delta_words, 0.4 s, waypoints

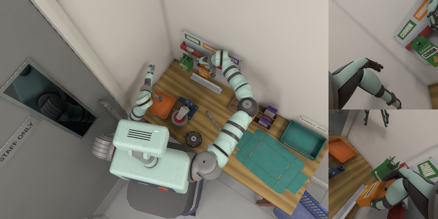R 32 1318 720, 4 100 4, -81 1 58, 51, tips 13 7 105, 17 71 105, 3 71 105. L -252 1283 677, 6 76 64, -7 65 -76, 81, tips 13 10 103, 18 -89 104, 3 -90 105. Base. Camera 2406, -14 93 34, 99 15 0

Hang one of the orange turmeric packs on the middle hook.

R right 1 open 6t500496500i500504500m500503500 L right 0 tipaway 0i500500500m500500500 B500500500
